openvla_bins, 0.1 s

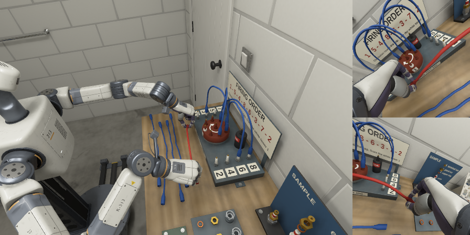R 65 203 663, 37 52 77, 93 -15 -34, 3, tips 15 35 124, 16 60 125, 7 45 62, -10 43 56, -22 42 51. L 56 39 895, 10 77 63, -99 12 2, 2, tips 13 -34 124, 16 -57 126, 7 -45 62, -10 -43 56, -22 -42 51. Base. Camera 1580, -10 -74 -67

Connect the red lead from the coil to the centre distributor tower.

132 118 130 139 136 124 0 128 128 128 128 128 128 128 128 128 128 128 128 128 128 128 130 127 125 117 126 125 0 128 128 128 128 128 128 128 128 128 128 128 128 128 128 128 128 128 128
